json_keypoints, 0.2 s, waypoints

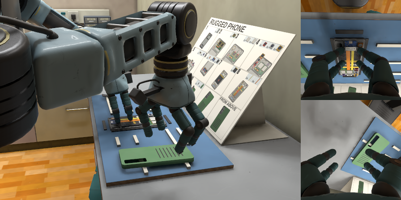R 423 -290 115, 4 3 -100, -50 87 1, 63, tips 19 -40 123, 19 39 123, -19 40 123, -19 -39 122. L 375 7 40, 19 1 -98, -1 100 0, 28, tips 19 22 131, 19 -22 131, -19 -22 132, -19 22 131. Base. Camera 264 -749 384, 23 90 -36, 97 -24 2
{"right": {"points": [417.9, -293.6, 235.2, 443.9, -325.7, 115.2, 402.4, -254.0, 115.6], "thumb": [18.6, -39.7, 122.9], "index": [18.6, 39.4, 122.7], "middle": [-18.6, 39.7, 122.7], "ring": [-18.6, -39.5, 122.3]}, "left": {"points": [352.0, 6.1, 158.0, 374.3, 30.9, 40.2, 374.8, -17.3, 40.0], "thumb": [18.6, 22.1, 130.8], "index": [18.6, -22.4, 130.8], "middle": [-18.6, -21.7, 131.5], "ring": [-18.6, 21.7, 131.2]}, "base": [0.0, 0.0, 0.000]}

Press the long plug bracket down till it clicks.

{"right": {"points": [418.0, -293.8, 235.1, 443.9, -325.9, 115.1, 402.5, -254.3, 115.5], "thumb": [18.6, -40.0, 122.9], "index": [18.6, 39.5, 122.9], "middle": [-18.6, 39.6, 122.8], "ring": [-18.6, -39.0, 122.5]}, "left": {"points": [353.4, 6.1, 161.5, 375.7, 31.0, 43.7, 376.2, -17.2, 43.5], "thumb": [18.6, 22.1, 130.9], "index": [18.6, -22.1, 130.7], "middle": [-18.6, -21.6, 131.4], "ring": [-18.6, 21.7, 131.1]}, "base": [-0.1, 0.1, 0.000]}
